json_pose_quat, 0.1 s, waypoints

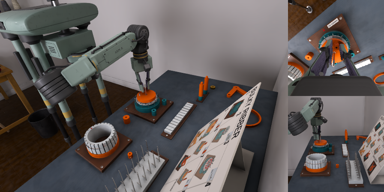R 528 93 105, 0 0 -100, 55 84 0, 19. Base. Camera 983 -438 516, -55 62 -55, 79 60 -11
{"arm": {"position": [0.528, 0.093, 0.105], "rotation": [0.001, -0.285, -0.958, 0.000], "gripper": 0.019}, "base": [0.000, 0.000, 0.000]}

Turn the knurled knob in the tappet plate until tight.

{"arm": {"position": [0.528, 0.093, 0.106], "rotation": [0.001, -0.216, -0.976, -0.001], "gripper": 0.008}, "base": [0.001, 0.000, 0.001]}
